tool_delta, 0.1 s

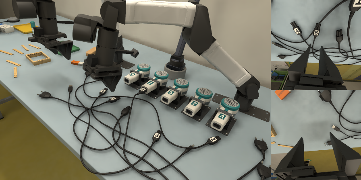R -273 310 696, -4 100 -6, 82 0 -57, 75. L -62 348 536, -17 98 -10, 60 2 -80, 28. Camera 1269, 3 55 83, 100 -6 0

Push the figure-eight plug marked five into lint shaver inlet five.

R501497500 L494495515499500503500
